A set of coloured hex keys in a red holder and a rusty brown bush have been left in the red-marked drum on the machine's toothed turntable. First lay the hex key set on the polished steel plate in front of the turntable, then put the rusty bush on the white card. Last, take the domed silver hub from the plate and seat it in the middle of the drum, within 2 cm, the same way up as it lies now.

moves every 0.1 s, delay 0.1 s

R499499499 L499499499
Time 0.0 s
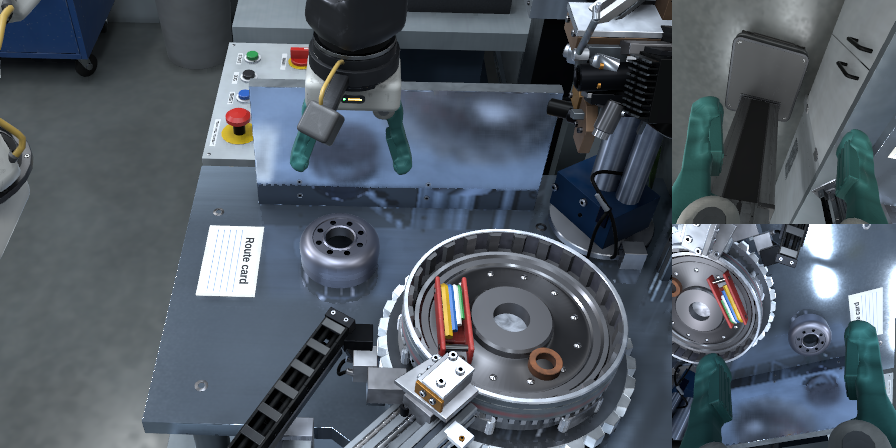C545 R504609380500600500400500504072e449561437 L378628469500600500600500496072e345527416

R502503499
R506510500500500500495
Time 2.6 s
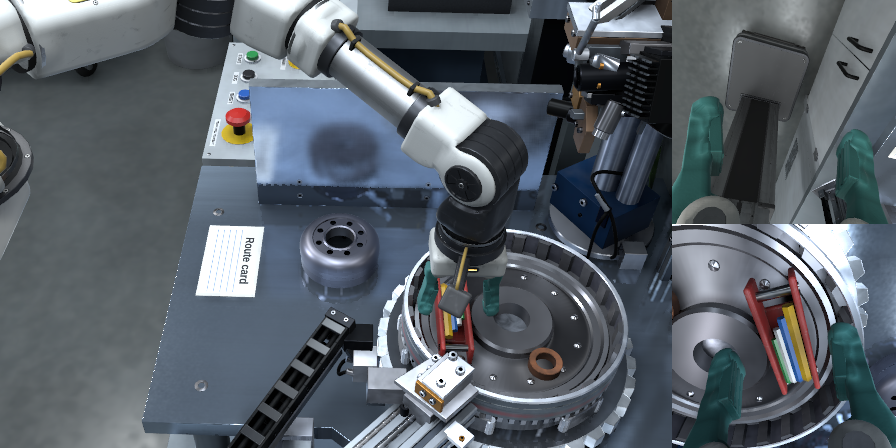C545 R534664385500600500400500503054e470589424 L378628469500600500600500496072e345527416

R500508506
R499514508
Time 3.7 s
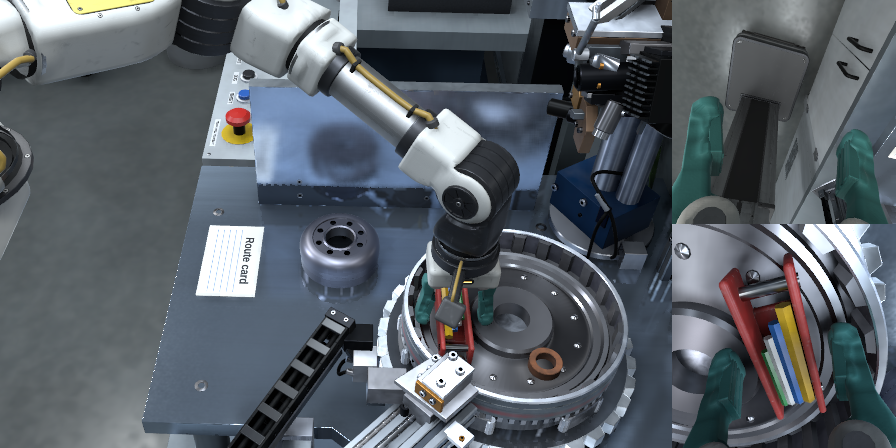C545 R535674389500600500400500503054e470593424 L378628469500600500600500496072e345527416

hold
hold
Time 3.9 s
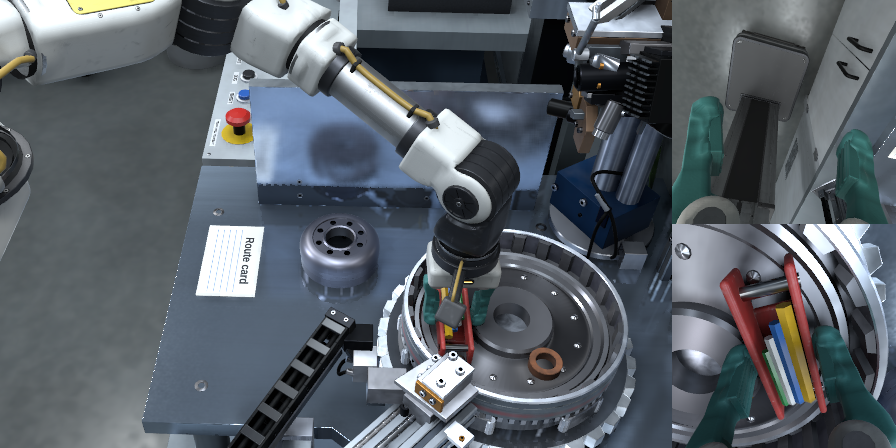C545 R535674389500600500400500503036e470593424 L378628469500600500600500496072e345527416

hold
R499498499
R498494499
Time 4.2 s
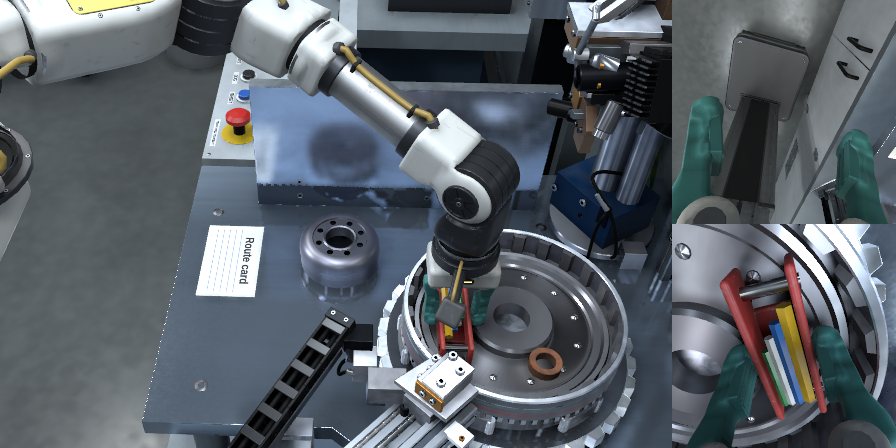C545 R535674389500600500400500503035e470593424 L378628469500600500600500496072e345527416

R498489499
R497482499
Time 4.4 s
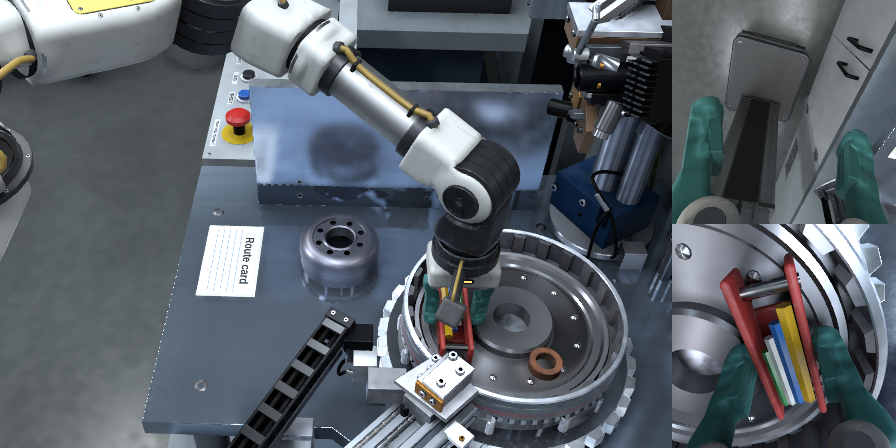C545 R535673389500600500400500503035e469593424 L378628469500600500600500496072e345527416

R496478499
R496478499
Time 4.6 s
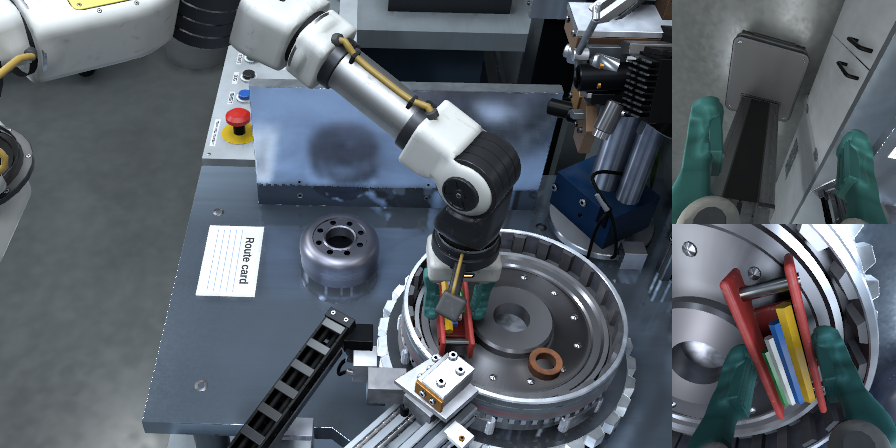C545 R534670389500600500400500503035e469591425 L378628469500600500600500496072e345527416

R497482500
R498490500
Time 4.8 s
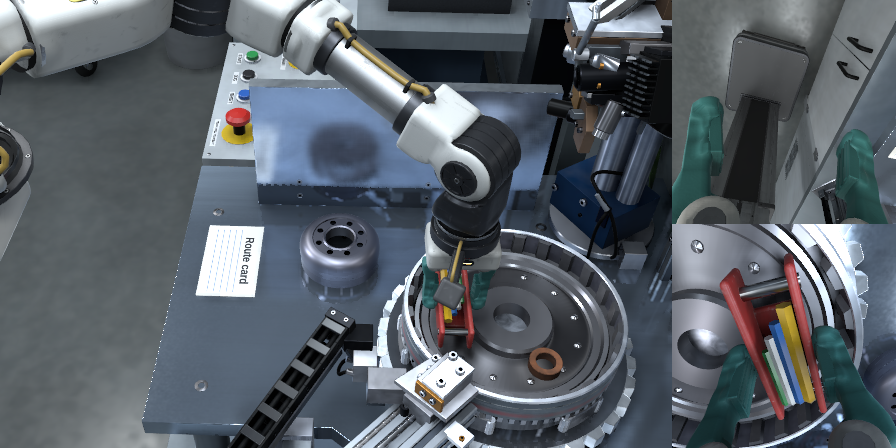C545 R534665389500600500400500503035e468589426 L378628469500600500600500496072e345527416

hold
hold
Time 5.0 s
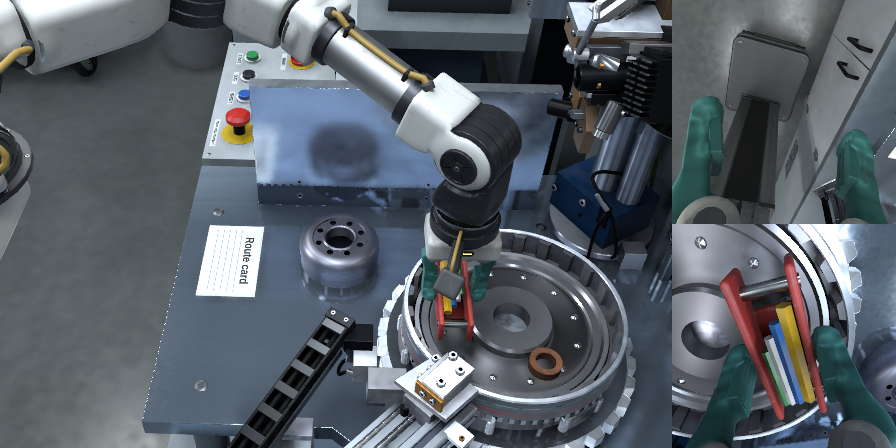C545 R533663389500600500400500503035e468588427 L378628469500600500600500496072e345527416

hold
R494493501
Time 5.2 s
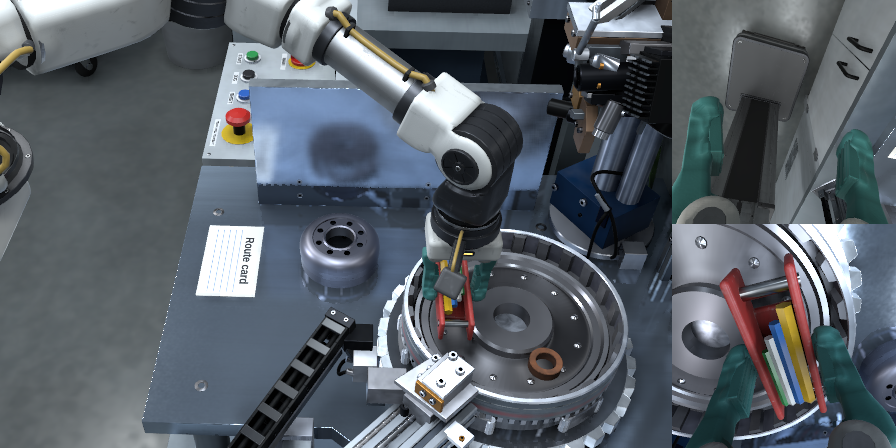C545 R534663389500600500400500503035e468588427 L378628469500600500600500496072e345527416

R487489505500501500500
R478486510500502500500
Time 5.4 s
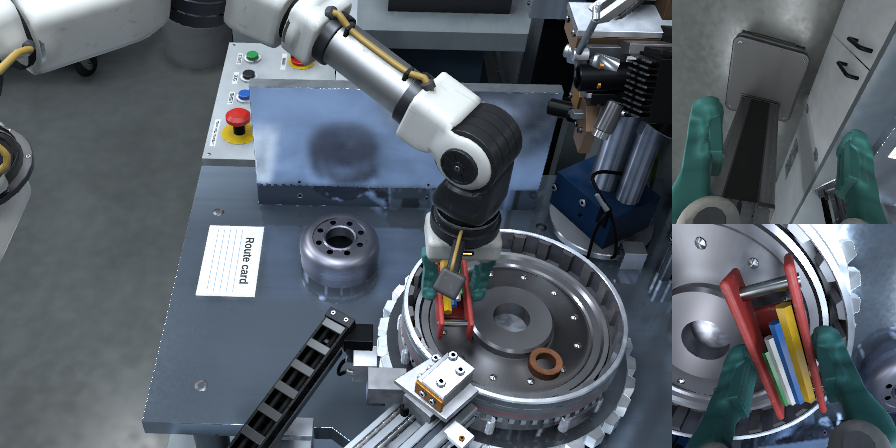C545 R533662390500600500400500503035e467587427 L378628469500600500600500496072e345527416

R470487513500502500500
R462496515500502500500
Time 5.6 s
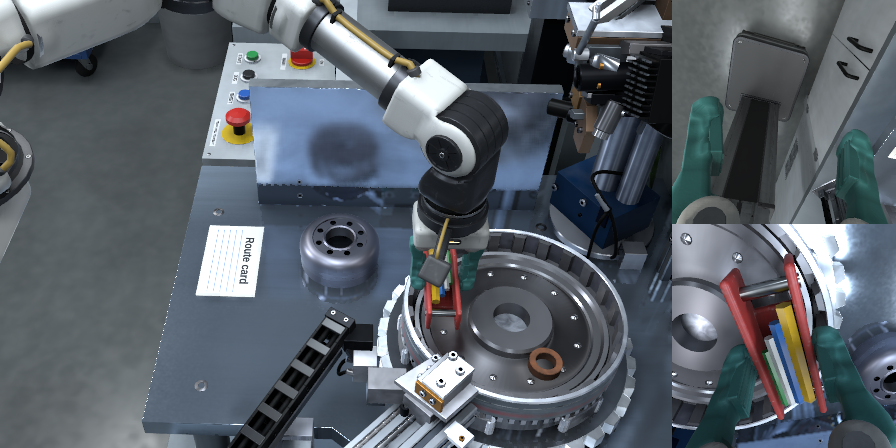C545 R529660392500600500400500504035e464585431 L378628469500600500600500496072e345527416

R456507514500503501500e470500522
R454517510500503501500
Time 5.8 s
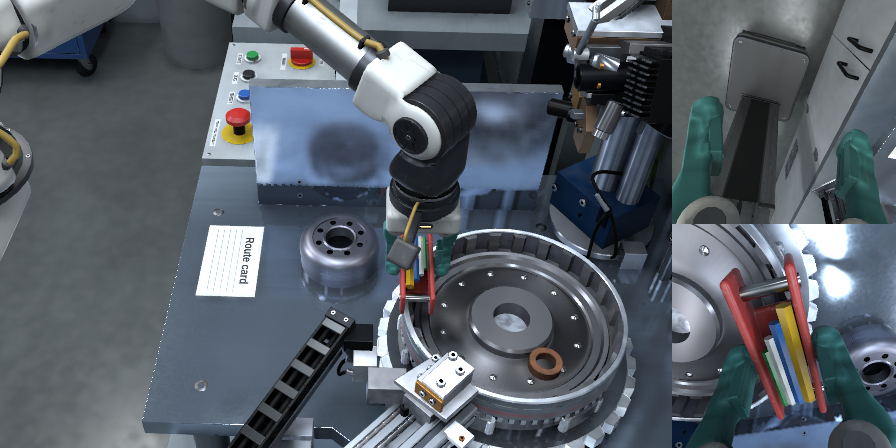C545 R521659395501600500400501506035e458582436 L378628469500600500600500496072e345527416

R455523506500503501500
R457527502500503501500
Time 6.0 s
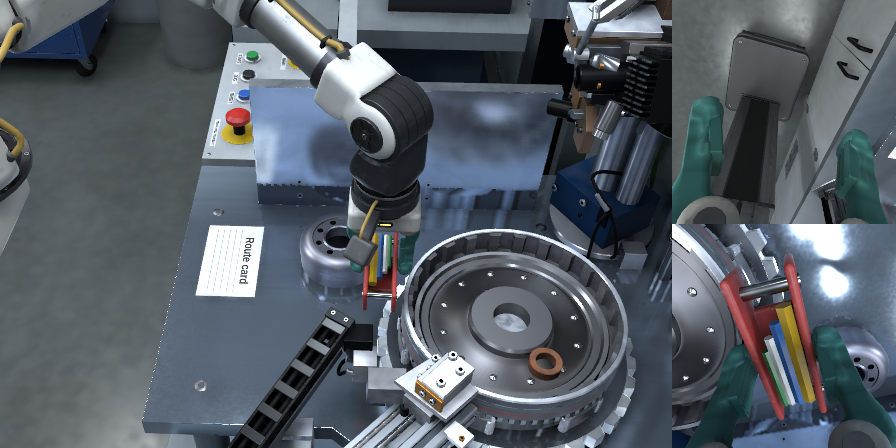C545 R512662398501600500400501508035e451583441 L378628469500600500600500496072e345527416

R459529497500503501500
R460531493500503500500
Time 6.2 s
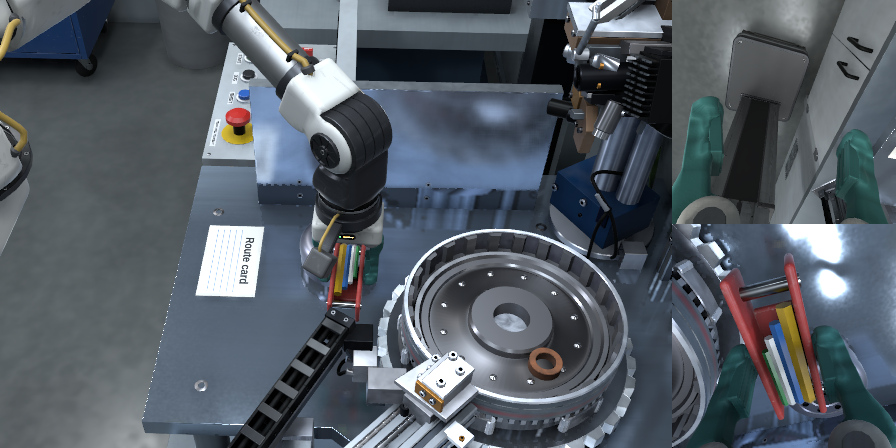C545 R503668399500600500401500510035e446584443 L378628469500600500600500496072e345527416

R463531491500503500500
R472529492500503500500
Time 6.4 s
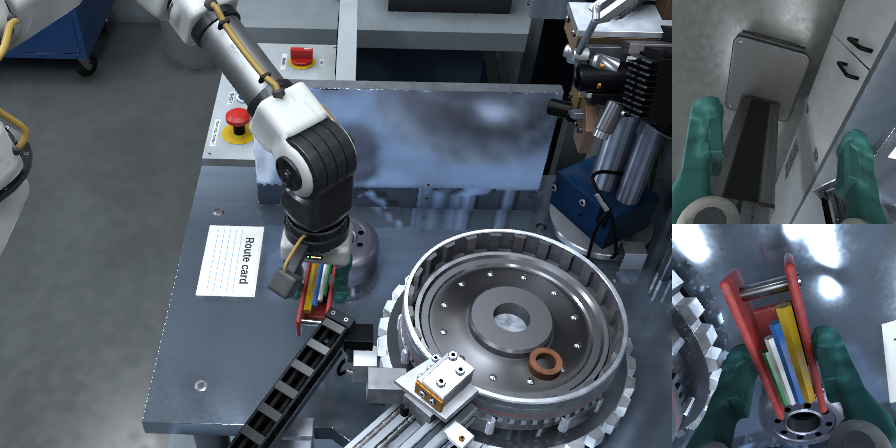C545 R494675398500600500401500513035e443586444 L378628469500600500600500496072e345527416

R482526494e497518500
R490520496500501500500e499515499
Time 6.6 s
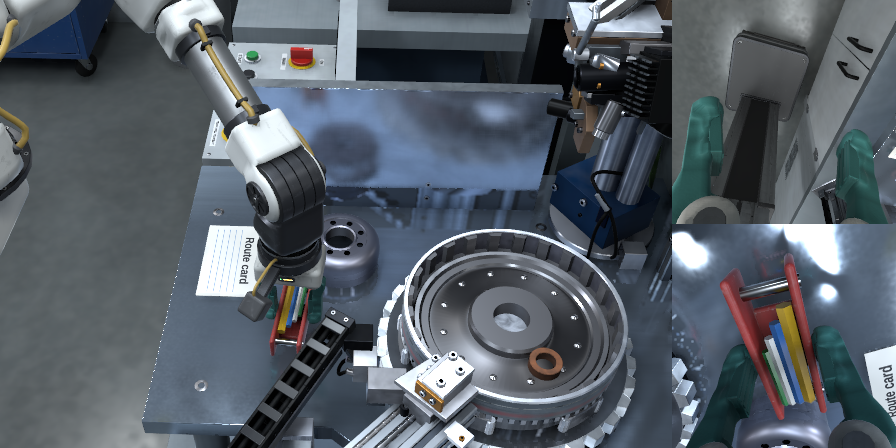C545 R488682396500600500401500515035e442589445 L378628469500600500600500496072e345527416

R496513498500500500519
R499505499
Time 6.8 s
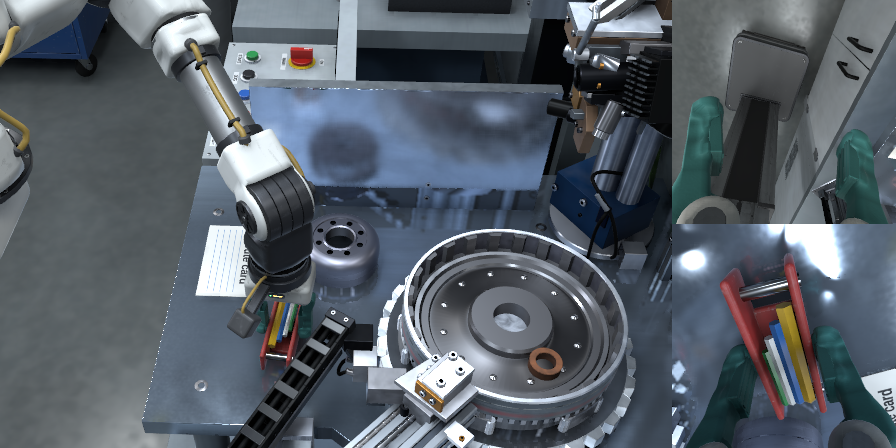C545 R486686395500600500401500515035e442593444 L378628469500600500600500496072e345527416

hold
R499500499
